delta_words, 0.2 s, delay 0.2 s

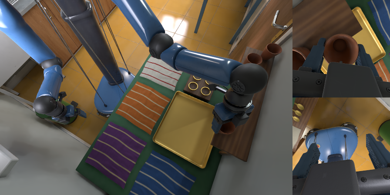R -452 714 182, 0 100 0, -96 0 -27, 94. L 243 517 91, 10 94 -33, -96 0 -28, 60. Base. Camera 796, -7 92 38, 100 8 0

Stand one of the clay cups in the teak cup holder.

R left 1 L left 21 up 3 away 52 ccw 1 close 5 B500500500
